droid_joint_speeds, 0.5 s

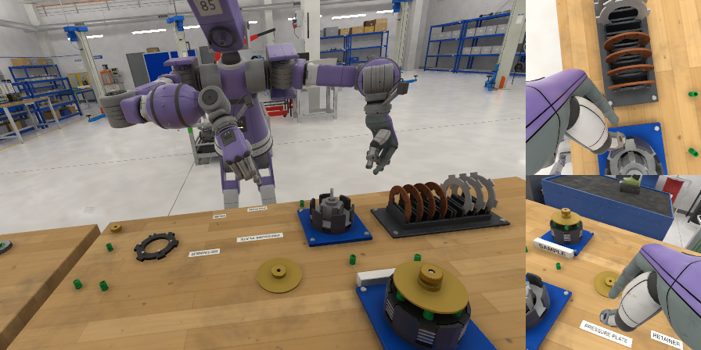R joints 105 28 -88 106 49 -66 93, 533 47 169, 0 37 -93, 100 0 0, 9, tips 15 29 124, 15 64 126, 6 44 74, -10 40 66. L joints 89 72 -65 100 79 -84 143, 512 353 155, 42 -55 -72, 22 -71 67, 6, tips 15 -32 125, 16 -62 126, 7 -44 75, -10 -40 66. Torso joints 468. Base. Camera 1115 47 440, -91 2 -41, 7 99 -9

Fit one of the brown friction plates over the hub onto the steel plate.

[0.00, 0.00, 0.00, 0.00, 0.00, 0.00, 0.00, 0.90, 0.000, 0.000, 0.000, 0.000, 0.000, 0.000, 0.000, 0.000, 0.000, 0.000, 0.000, 0.000, 0.25, -0.35, -0.15, -0.34, -0.40, -0.57, -0.40, 0.94, 0.000, 0.000, 0.000, 0.000, 0.000, 0.000, 0.000, 0.000, 0.000, 0.000, 0.000, 0.000, 0.000, 0.000, 0.000, 0.000]
